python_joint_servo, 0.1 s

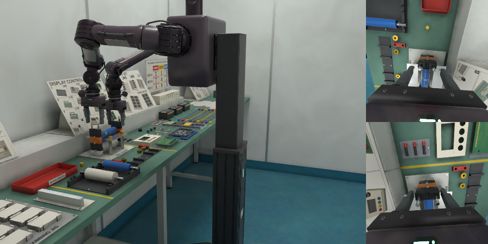R joints 90 19 -117 76 -64 7 59, 536 -109 137, 0 0 -100, -100 0 0, 70. L joints 96 14 -117 77 -67 12 64, 536 67 185, 0 0 -100, 100 0 0, 70. Torso joints 851. Base. Camera -420 1302 525, 37 -90 -22, -93 -38 -1
right.servo_j([1.577, 0.330, -2.038, 1.325, -1.116, 0.114, 1.021])
right.gripper.move(0.070)
left.servo_j([1.683, 0.243, -2.034, 1.345, -1.163, 0.203, 1.115])
left.gripper.move(0.070)
torso.move(0.851)
base.move(0.000, 0.000, 0.000)

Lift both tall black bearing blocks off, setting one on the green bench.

right.servo_j([1.576, 0.330, -2.038, 1.323, -1.115, 0.115, 1.020])
left.servo_j([1.611, 0.221, -2.057, 1.291, -1.112, 0.163, 1.099])
